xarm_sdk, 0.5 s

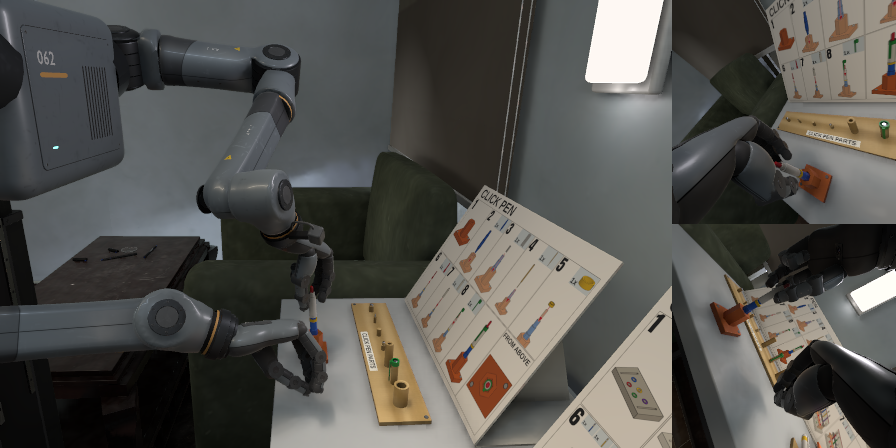R 469 -121 52, 56 -14 -82, 74 52 42, 0, tips 17 41 123, 24 52 124, 6 50 124, -13 51 121. L 466 25 115, -1 -1 -100, -50 -86 2, 24, tips 17 -27 124, 25 -67 125, 6 -67 124, -13 -40 66. Base. Camera 503 -678 466, 0 95 -30, 100 1 3
right.set_servo_cartesian([468.8, -121.3, 51.6, 152.9, 23.1, 113.8])
right.set_gripper_position(0)
right.move_thumb(16.5, 40.5, 122.9)
right.move_index(23.9, 51.7, 124.5)
right.move_middle(5.6, 50.2, 124.1)
right.move_ring(-12.9, 51.2, 121.2)
left.set_servo_cartesian([465.5, 24.9, 114.5, 179.1, 0.2, -30.2])
left.set_gripper_position(212)
left.move_thumb(16.8, -26.7, 123.8)
left.move_index(25.3, -67.1, 124.6)
left.move_middle(5.6, -67.2, 124.3)
left.move_ring(-13.1, -40.0, 66.3)
base.move(0.0, 0.0, 0.0)

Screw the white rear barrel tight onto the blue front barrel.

right.set_servo_cartesian([468.5, -120.9, 51.8, 152.9, 23.1, 113.8])
right.move_thumb(16.6, 43.4, 122.6)
right.move_index(23.9, 49.7, 123.5)
right.move_middle(5.6, 50.2, 123.4)
right.move_ring(-13.5, 51.9, 121.2)
left.set_servo_cartesian([465.2, 24.5, 115.3, 179.5, 0.0, -31.9])
left.set_gripper_position(122)
left.move_thumb(16.8, -32.7, 123.8)
left.move_index(25.3, -62.1, 124.6)
left.move_middle(5.6, -63.0, 124.3)
left.move_ring(-13.1, -40.0, 66.4)
